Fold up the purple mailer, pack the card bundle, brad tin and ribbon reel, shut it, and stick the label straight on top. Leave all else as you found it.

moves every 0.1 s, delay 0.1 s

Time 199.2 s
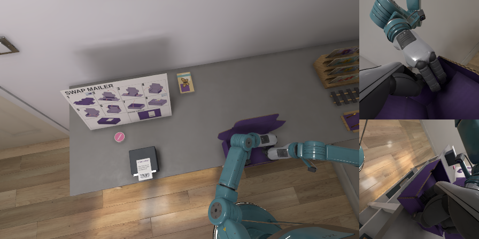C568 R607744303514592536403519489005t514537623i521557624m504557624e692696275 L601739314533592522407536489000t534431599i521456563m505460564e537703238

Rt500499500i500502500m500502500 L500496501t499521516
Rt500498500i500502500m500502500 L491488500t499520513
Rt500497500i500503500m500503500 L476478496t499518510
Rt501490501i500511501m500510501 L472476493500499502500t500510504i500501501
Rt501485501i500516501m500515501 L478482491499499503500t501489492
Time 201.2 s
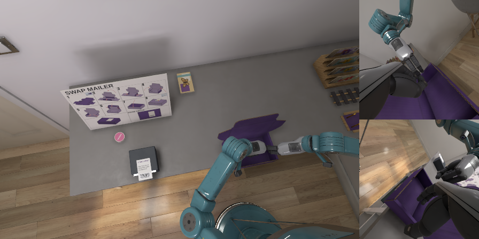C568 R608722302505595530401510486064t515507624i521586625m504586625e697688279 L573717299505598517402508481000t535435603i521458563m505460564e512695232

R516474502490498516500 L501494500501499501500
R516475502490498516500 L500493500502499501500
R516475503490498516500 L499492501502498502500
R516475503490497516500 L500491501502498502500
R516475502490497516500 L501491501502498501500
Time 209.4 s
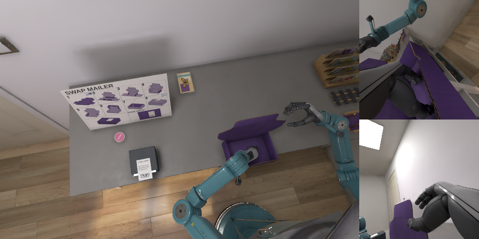C568 R610699327406519470465440572036t515521624i521572625m504572625e691744270 L574748302491594534405502468064t514492624i520414625m504413625e504730238

R469507495
R474506496501500501500 Li503499501
R480505496506500501500
R487503497512500502500i499504501
R492503498516499502500i499505502 Li504497501
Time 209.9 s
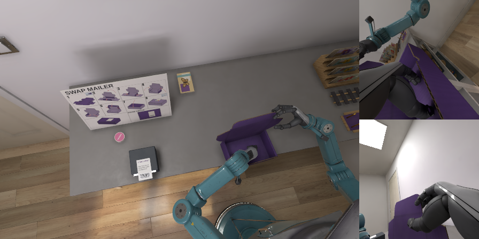C568 R598702325406518473467434568036t515521624i522569624m504575625e683747271 L573748303490593534405502467065t514495624i519415625m504413625e504730238

R494502499518499502500m501496500 Lt502498501
R495501499519499503500i500505501 Lt502497501i505496501
R496501498519498503500
R497500497519498503500i500505500m501497499 L500513498t502499500i506496500
R499499496519499503500i499505500 Lt501496500i503501500m500501500
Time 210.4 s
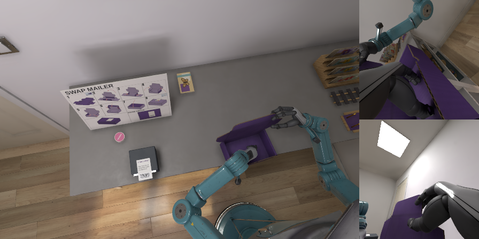C568 R596702325405521479471414543036t515521624i521572626m504572625e674749270 L573748303490593534406502467065t514494625i519415626m504413625e504730238

R500498495519500503500 Lt501491500i502505500m500503500
R501498495519500504500 Lt501487500i502508500m500505500
R501499496519499504500i500502500m501501501 Lt502489500i502506500m500503500
R501500496519499504500 Lt503492500i503504501m500501500
R501500495518500503500m501502501 Lt503496500i503502501m500499500
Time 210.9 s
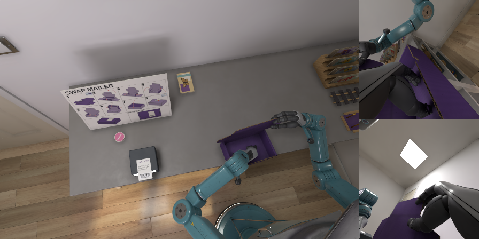C568 R596702322403521485477404513036t515521624i521574626m504570625e668750271 L573748303490593534405502468059t512490624i518415625m504417625e504730238

R501500495518500503500i500501500e499498504 Lt503498500i503501500m500498500
R501501495519500504500i500500499m500502500e506496506 Lt503500500
R501502495519500504500m500503500e505496505 Lt503501500i503500500
R501502494518500503500 Lt503502501m500499500
R500503494518500503500i500499500
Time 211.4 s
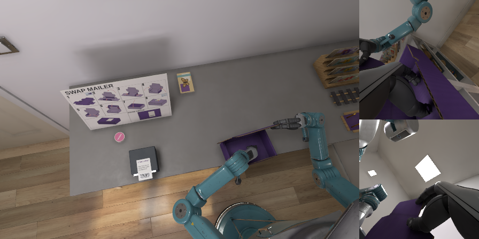C568 R597702319402518493484404476037t518521624i521574625m504571625e668748273 L573748303490593534405502468059t513489624i518416625m504415625e504730238

R500505494518500504500t496501500i500501501 Lt503502500i503499501
R500508493516500503500t496504499i500499500m500500501 Lm500499500
R500512492510500502500t496508499i500496500m500498500 Lt503502500
R500517491t496508498i500495499
R499520493502499500500t496503500
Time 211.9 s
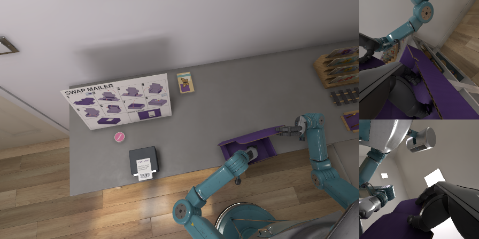C568 R598705315401514498488412453030t519528624i521572625m503573626e666749272 L573748303491593534405502468059t512489624i518416625m504414625e504730238

R499518496502499500500t497497500i500499500m501497499e507504494
R499513498502500500500t497494501i500501500m501498499
Rt497493501
R499504501500500499500m501499500
Rt497494501i500501501
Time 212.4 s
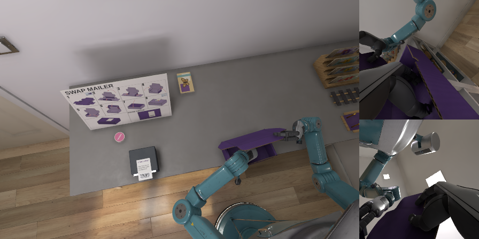C568 R598711312401514498489414451029t518528623i521571625m503573625e668751268 L573748302491593534405502468059t512489624i518415625m504414625e504730238

Ri500501501
R499502502
R499499504498500499500t497495501i500501500m501499500
R500494507494500498500t497494501i500502500m501500500
R506490511489500497500t497493501m501501500
R514488515485500497500i500502500
